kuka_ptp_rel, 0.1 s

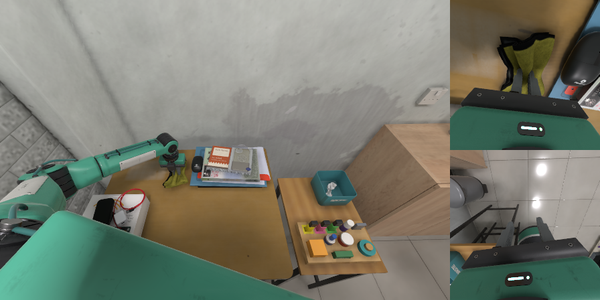R joints 1 93 -40 88 96 -51 57, 375 -695 118, 1 1 -100, -89 -46 -1, 50. L joints 35 51 -58 84 59 -73 46, 553 403 19, 1 0 -100, 32 -95 0, 12. Torso joints 730. Base. Head 17 49. Camera 126 20 779, 63 20 -75, 29 -96 0

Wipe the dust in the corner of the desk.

R: PTP_REL {A1 -0.05, A2 0.16, A3 -0.08, A4 0.18, A5 0.04, A6 0.16, A7 0.11}
L: PTP_REL {A1 -0.87, A2 1.77, A3 0.57, A4 -0.10, A5 1.04, A6 1.03, A7 -1.68}
L: GRIP(6.4)
